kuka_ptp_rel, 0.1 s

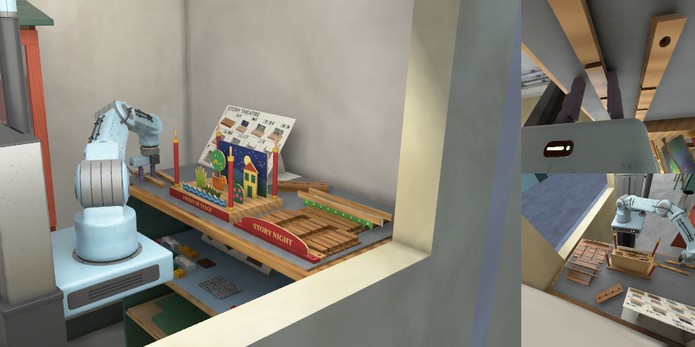R joints -62 74 -35 43 12 83 105, 506 550 24, 0 0 -100, 100 -3 0, 34. Torso joints 586. Camera -467 -1150 603, 64 71 -28, 75 -67 1

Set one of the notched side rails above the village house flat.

PTP_REL {A1 0.08, A2 0.09, A3 0.05, A4 -0.20, A5 0.01, A6 0.08, A7 -0.03}
